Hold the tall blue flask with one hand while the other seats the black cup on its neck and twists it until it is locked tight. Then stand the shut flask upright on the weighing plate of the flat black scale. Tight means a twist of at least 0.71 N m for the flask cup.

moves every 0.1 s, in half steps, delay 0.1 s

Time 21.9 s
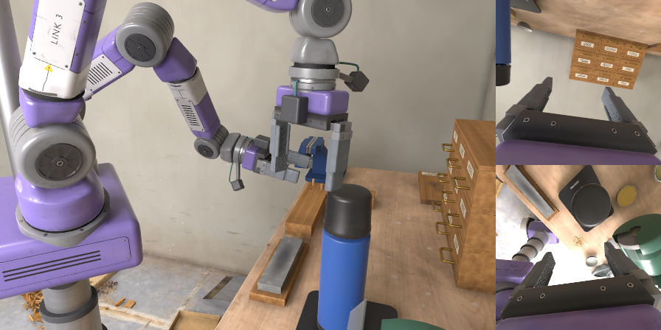C519 R519553390495600496568500426094e452469387 L530577466592521466535500594094e449503455

done
